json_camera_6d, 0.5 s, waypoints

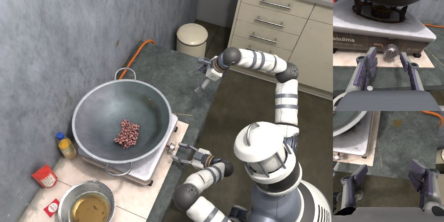R 147 -134 1340, -41 30 86, 26 -86 43, 95. L 56 183 1376, -80 -22 57, 46 -82 33, 55. Camera 1304, 0 -56 -83
{"right": {"position": [0.147, -0.134, 1.340], "rotation": [-0.872, -0.403, -0.279, 0.262, -0.864, 0.431], "gripper": 0.095}, "left": {"position": [0.056, 0.183, 1.376], "rotation": [-0.395, -0.525, -0.754, 0.460, -0.824, 0.332], "gripper": 0.055}}

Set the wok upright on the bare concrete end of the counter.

{"right": {"position": [0.080, -0.145, 1.352], "rotation": [-0.688, -0.654, -0.314, 0.476, -0.733, 0.486], "gripper": 0.061}, "left": {"position": [0.007, 0.207, 1.283], "rotation": [-0.647, -0.364, -0.670, 0.466, -0.884, 0.030], "gripper": 0.048}}
